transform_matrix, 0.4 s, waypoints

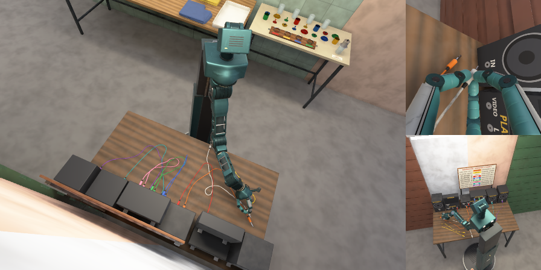R 644 185 103, 80 27 -53, 53 -73 43, 7, tips 0 -13 152, 8 4 150, -12 7 153. Base. Camera 807 -231 1374, -46 12 -88, 6 99 11
matrix: 0.270 0.529 0.805 0.644 0.621 -0.734 0.274 0.185 0.736 0.426 -0.527 0.103; gripper: 0.007; thumb: 0.000 -0.013 0.152; index: 0.008 0.004 0.150; middle: -0.012 0.007 0.153
base: 0.000 0.000 0.000

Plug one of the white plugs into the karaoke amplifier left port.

matrix: 0.276 0.532 0.800 0.644 0.621 -0.734 0.274 0.185 0.733 0.421 -0.533 0.101; gripper: 0.000; thumb: 0.000 -0.010 0.150; index: 0.007 0.005 0.151; middle: -0.008 0.003 0.151
